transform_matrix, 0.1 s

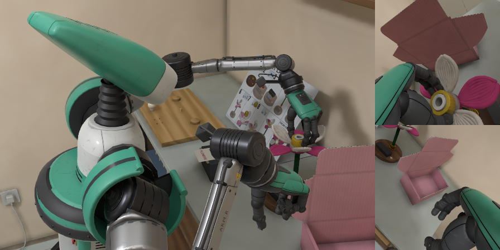R 279 -320 1135, -1 0 -100, 96 30 -1, 37, tips 15 21 124, 24 73 126, 6 73 126, -10 40 66, -21 39 60. L 588 68 1021, 0 0 -100, -18 98 0, 39, tips 18 -16 124, 22 -71 126, 6 -69 124, -10 -43 56, -22 -42 51. Base. Camera -39 -837 1649, 26 84 -47, 95 -32 -4
right matrix: -0.296 0.955 -0.006 0.279 0.955 0.296 -0.004 -0.320 -0.002 -0.007 -1.000 1.135; gripper: 0.037; thumb: 0.015 0.021 0.124; index: 0.024 0.073 0.126; middle: 0.006 0.073 0.126; ring: -0.010 0.040 0.066; little: -0.021 0.039 0.060
left matrix: -0.984 -0.176 0.001 0.588 -0.176 0.984 -0.002 0.068 0.000 -0.002 -1.000 1.021; gripper: 0.039; thumb: 0.018 -0.016 0.124; index: 0.022 -0.071 0.126; middle: 0.006 -0.069 0.124; ring: -0.010 -0.043 0.056; little: -0.022 -0.042 0.051
base: 0.000 0.000 0.000

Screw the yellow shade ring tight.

right matrix: -0.296 0.955 -0.006 0.279 0.955 0.296 -0.004 -0.319 -0.002 -0.007 -1.000 1.135; thumb: 0.015 0.020 0.125; index: 0.024 0.072 0.126
left matrix: -0.984 -0.181 0.002 0.587 -0.181 0.984 -0.003 0.069 -0.002 -0.003 -1.000 1.023; gripper: 0.052; thumb: 0.016 -0.011 0.124; index: 0.023 -0.080 0.125; middle: 0.006 -0.080 0.125; ring: -0.010 -0.042 0.059; little: -0.021 -0.041 0.053
